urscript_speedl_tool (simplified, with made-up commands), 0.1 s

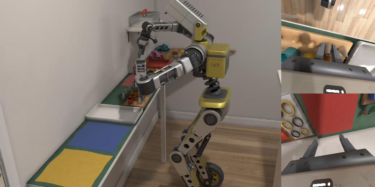R -27 674 2226, -25 96 8, -28 0 -96, 71. L -25 818 1796, 0 100 0, -29 0 -96, 23. Base. Camera 856, -2 40 92, 100 4 0

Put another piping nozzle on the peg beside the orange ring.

right: speedl(in_tool([0.000, 0.000, 0.000, 0.00, 0.00, 0.00]), a=5)
right: rq_move(89)
left: speedl(in_tool([0.000, 0.000, 0.000, 0.00, 0.00, 0.00]), a=5)
left: rq_move(167)
set_base([0.000, 0.000, 0.00])
